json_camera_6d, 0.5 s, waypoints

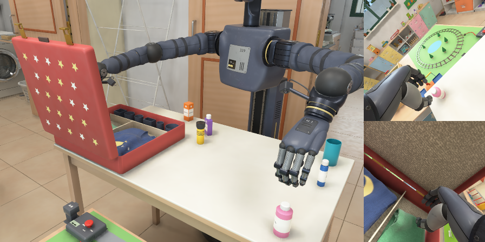R -401 8 1144, -9 96 26, -59 16 -79, 40, tips 16 19 124, 21 74 125, 4 74 125, -12 75 122, -28 77 110. L 246 120 675, 0 92 38, 75 -26 61, 35, tips 15 -22 124, 21 -72 125, 4 -72 125, -13 -72 121, -28 -74 109. Base. Camera 533, 0 -92 -38
{"right": {"position": [-0.401, 0.008, 1.144], "rotation": [0.806, 0.224, -0.549, -0.586, 0.160, -0.795], "gripper": 0.040, "thumb": [0.016, 0.019, 0.124], "index": [0.021, 0.074, 0.125], "middle": [0.004, 0.074, 0.125], "ring": [-0.012, 0.075, 0.122], "little": [-0.028, 0.077, 0.110]}, "left": {"position": [0.246, 0.120, 0.675], "rotation": [-0.662, -0.286, 0.693, 0.749, -0.256, 0.611], "gripper": 0.035, "thumb": [0.015, -0.022, 0.124], "index": [0.021, -0.072, 0.125], "middle": [0.004, -0.072, 0.125], "ring": [-0.013, -0.072, 0.121], "little": [-0.028, -0.074, 0.109]}, "base": [0.000, 0.000, 0.000]}

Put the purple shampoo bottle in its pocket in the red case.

{"right": {"position": [-0.382, -0.048, 1.135], "rotation": [0.831, 0.216, -0.512, -0.552, 0.211, -0.807], "gripper": 0.040, "thumb": [0.016, 0.019, 0.125], "index": [0.021, 0.074, 0.125], "middle": [0.004, 0.075, 0.125], "ring": [-0.012, 0.074, 0.121], "little": [-0.028, 0.077, 0.110]}, "left": {"position": [0.247, 0.119, 0.675], "rotation": [-0.662, -0.285, 0.693, 0.749, -0.256, 0.611], "gripper": 0.035, "thumb": [0.015, -0.022, 0.124], "index": [0.021, -0.072, 0.125], "middle": [0.004, -0.072, 0.125], "ring": [-0.013, -0.072, 0.121], "little": [-0.028, -0.074, 0.109]}, "base": [0.000, 0.000, -0.001]}
